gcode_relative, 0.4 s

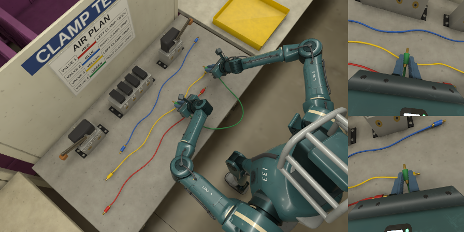R 579 -345 58, 65 1 -76, 1 -100 0, 14. L 580 -80 58, 67 1 -74, 1 -100 -1, 14. Base. Camera 283 322 1213, 22 -27 -94, -79 -62 -1

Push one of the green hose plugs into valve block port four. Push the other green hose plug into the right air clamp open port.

T1 G91 G1 X0.0 Y0.0 Z0.0 A0.0 B0.0 C0.0 S0.0
T2 G91 G1 X0.0 Y0.0 Z0.0 A0.0 B0.0 C0.0 S0.0
M100 (base) 25.2 0.0 0.0
